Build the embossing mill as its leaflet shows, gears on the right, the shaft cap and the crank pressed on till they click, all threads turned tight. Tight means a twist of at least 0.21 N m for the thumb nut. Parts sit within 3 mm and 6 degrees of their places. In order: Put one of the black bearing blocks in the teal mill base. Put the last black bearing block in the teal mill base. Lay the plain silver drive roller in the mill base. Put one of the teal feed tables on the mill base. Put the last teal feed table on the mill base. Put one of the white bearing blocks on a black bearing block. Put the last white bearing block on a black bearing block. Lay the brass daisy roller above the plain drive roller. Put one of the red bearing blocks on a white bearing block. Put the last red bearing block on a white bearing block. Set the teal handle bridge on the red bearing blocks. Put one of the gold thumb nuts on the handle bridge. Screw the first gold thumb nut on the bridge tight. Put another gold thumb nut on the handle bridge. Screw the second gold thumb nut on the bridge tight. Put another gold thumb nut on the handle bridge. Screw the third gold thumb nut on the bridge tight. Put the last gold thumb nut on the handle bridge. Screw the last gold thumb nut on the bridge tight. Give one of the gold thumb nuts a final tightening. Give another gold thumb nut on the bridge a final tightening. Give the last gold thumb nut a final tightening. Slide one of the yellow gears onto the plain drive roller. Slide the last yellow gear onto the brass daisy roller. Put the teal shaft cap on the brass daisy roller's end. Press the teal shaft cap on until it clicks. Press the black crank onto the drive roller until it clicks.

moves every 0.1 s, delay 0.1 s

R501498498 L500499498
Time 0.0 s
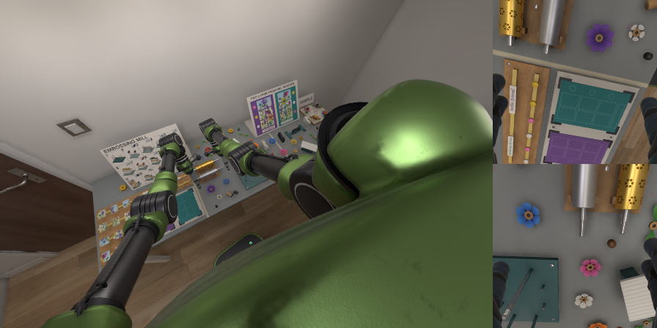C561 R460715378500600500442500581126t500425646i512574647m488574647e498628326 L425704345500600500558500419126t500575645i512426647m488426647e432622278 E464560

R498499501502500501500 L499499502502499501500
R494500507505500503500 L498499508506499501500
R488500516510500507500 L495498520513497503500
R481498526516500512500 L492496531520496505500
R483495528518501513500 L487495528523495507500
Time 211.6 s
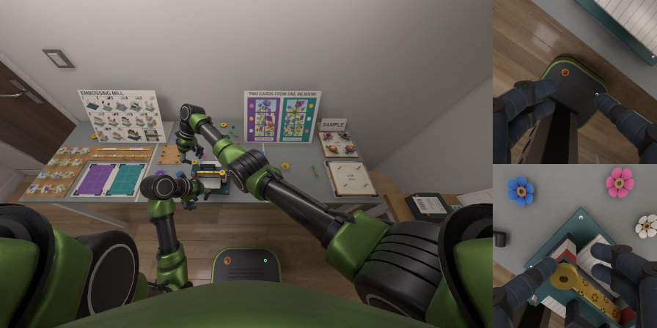C558 R435665363500600500565500576032t500475645i512524647m488523647e500602309 L449667308500600500586500552038t500528646i512473647m488473647e446655226 E500557

R509498510t500506499
R511499508
R513499506
R514499503
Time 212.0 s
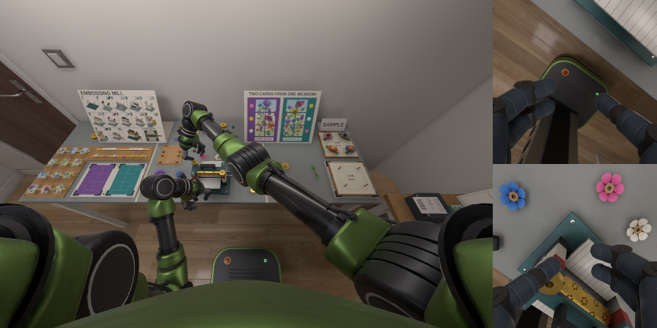C558 R437665367500600500565500576027t500479645i512524647m488523647e501599311 L449667308500600500586500552038t500528646i512473647m488473647e446655226 E500557

R514500500t500500499
R514499497t500497501
R513499495t500496501
R512499493t500495502
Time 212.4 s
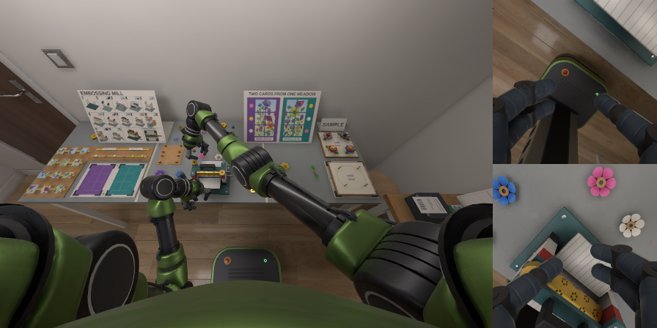C558 R442665366500600500565500576028t500479645i512524647m488523647e504605310 L449667308500600500586500552038t500528646i512473647m488473647e446655226 E500557

R511500491t500495501
R509499489t500495501
R507500487t500495501
R505500485t500495501
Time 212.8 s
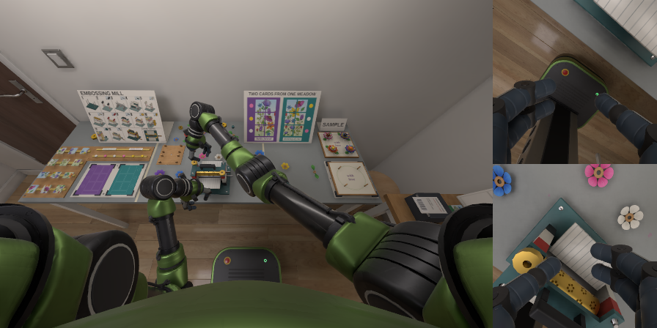C558 R444665364500600500565500576029t500477645i512524647m488523647e506612307 L448667308500600500586500552038t500528646i512473647m488473647e446655226 E500557

R501500485t500495501
R499500485t500494501
R495500486
R493500488t500494501
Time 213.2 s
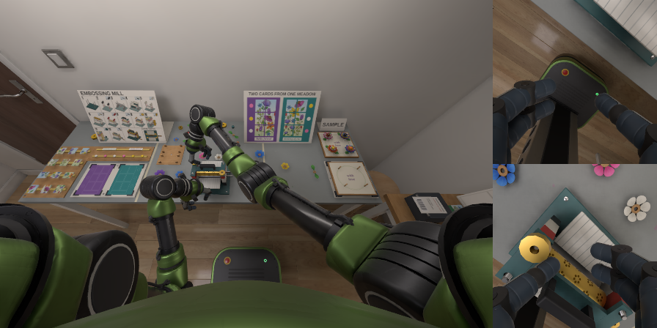C558 R444665360500600500565500576031t500476645i512524647m488523647e507617304 L448667308500600500586500552038t500528646i512473647m488473647e446655226 E500557

R490499491
R489499493
R488499496
R489499499t500500501
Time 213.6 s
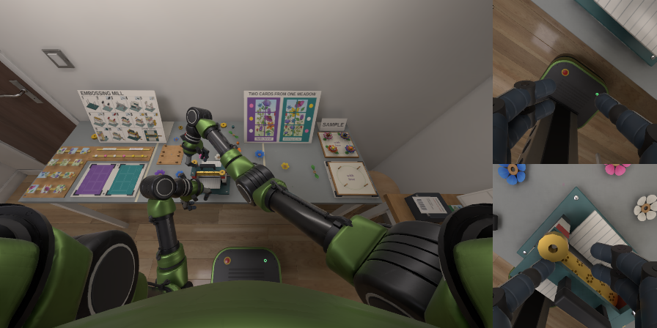C558 R440665357500600500565500576035t500471646i512524647m488523647e506616303 L448667308500600500586500552038t500528646i512473647m488473647e446655226 E500557

R490499501t500501500
R491498503t500502500
R493499503t500504499
Rt500504499
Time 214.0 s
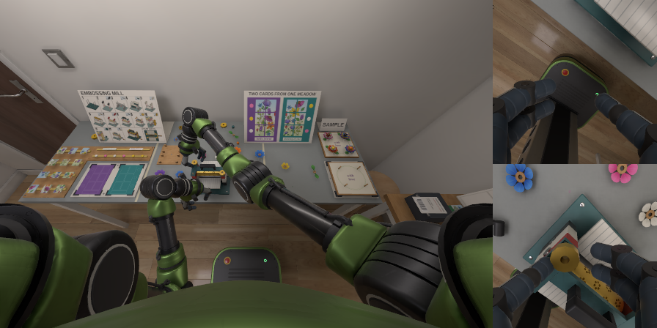C558 R437665358500600500565500576035t500471646i512524647m488523647e503612305 L448667308500600500586500552038t500528646i512473647m488473647e446655226 E500557

Rt500505499
Rt500505499
Rt500505499
Rt500505499
R501499500t500506499
R498500497
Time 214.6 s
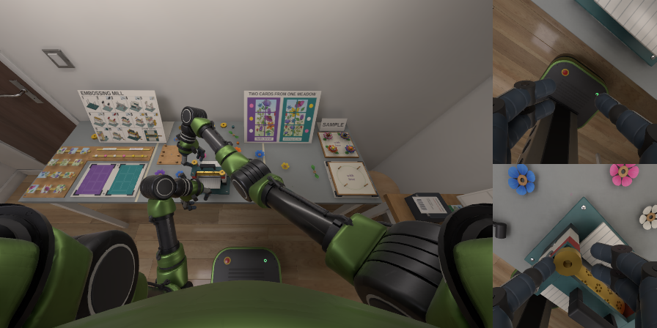C558 R437665358500600500565500576033t500473646i512524647m488523647e503611305 L449667308500600500586500552038t500528646i512473647m488473647e446655226 E500557

R496500494t500503499i500496500m500495500
R496500494t500501499i500495500m500494500
Rt500499500i500495500
Ri500495500m500494500
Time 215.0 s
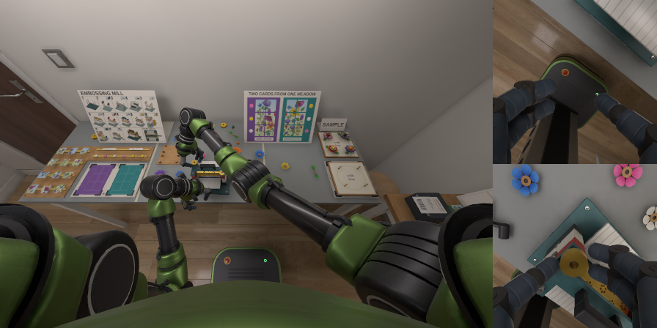C558 R435665357500600500565500576027t500475645i512520647m488519647e502612304 L449667308500600500586500552038t500528646i512473647m488473647e446655226 E500557

Ri500495500
Rt500503499i500498499m500497499
Rt500514496i500491497m500490496
Rt500525490i500482493m500482492
Rt500530485i500476489m500476488
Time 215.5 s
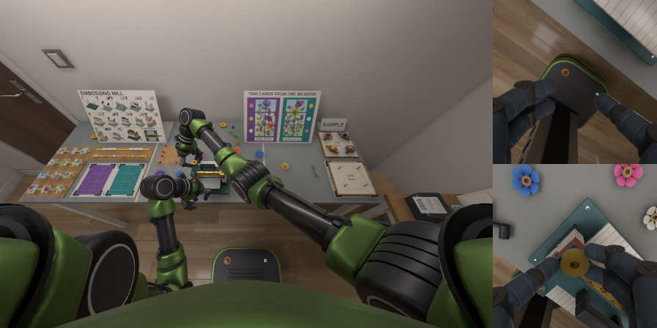C558 R435666357500600500565500576019t500480644i512517646m488515646e502612304 L448667308500600500586500552038t500528646i512473647m488473647e446655226 E500557

Rt500527486i500476489
Rt500527486i500474488m500475488
hold
R500498499500502500500
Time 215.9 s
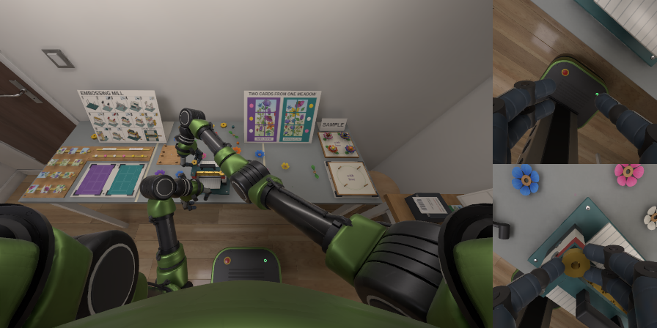C558 R435666357500600500565500576016t500482643i512516646m488514646e502612304 L448667308500600500586500552038t500528646i512473647m488473647e446655226 E500557

R500498499500511500500
R501498498500522501500
R501498498500531501500
R501498498500532501500
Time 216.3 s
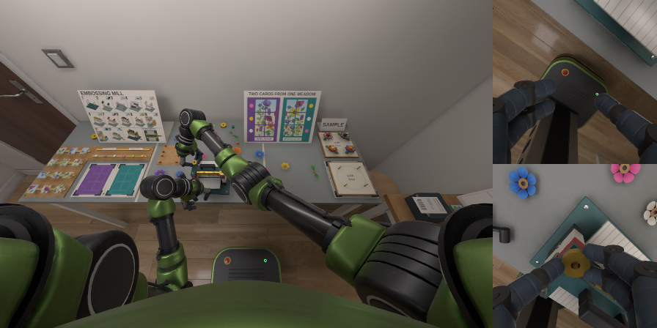C558 R435666357500600500578499563016t500482643i512516646m488514646e504617301 L449667308500600500586500552038t500528646i512473647m488473647e446655226 E500557

R501498498500524501500
hold
hold
hold
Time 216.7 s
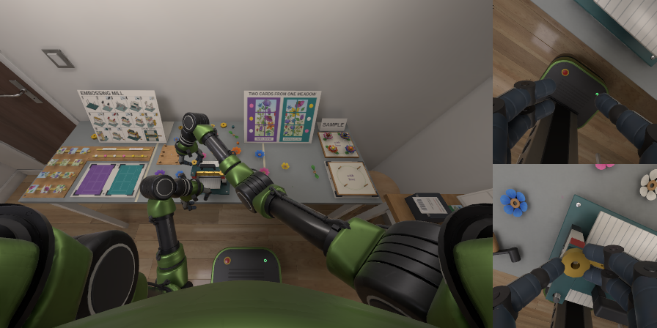C558 R435666357500600500589500545016t500482643i512516646m488514646e506621298 L448667308500600500586500552038t500528646i512473647m488473647e446655226 E500557

hold
R501498498500508500500
R501498497500517500500
R500498497500523500500
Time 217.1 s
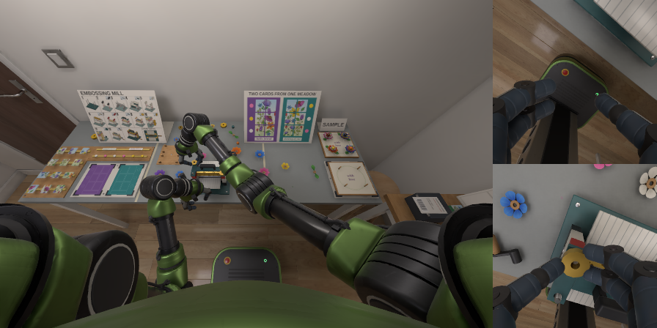C558 R435666357500600500591500541016t500482643i512516646m488514646e507623297 L449667308500600500586500552038t500528646i512473647m488473647e446655226 E500557

R500498497500524500500
R500498497500517501500
R501498497500510501500
hold
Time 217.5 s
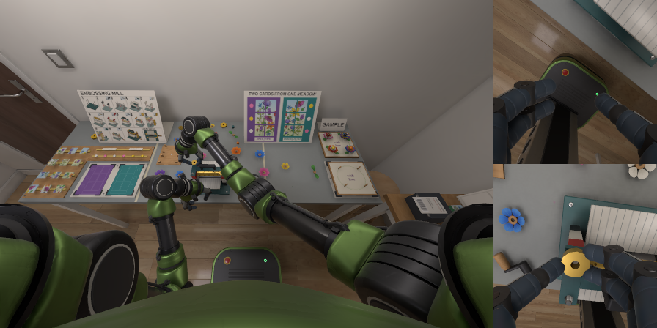C558 R435666357500600500598500518016t500482643i512516646m488513646e508626295 L449667308500600500586500552038t500528646i512473647m488473647e446655226 E500557

hold
hold
R500498499t500521491i500480491m500482492
R500498500t500507498i500493498m500494498
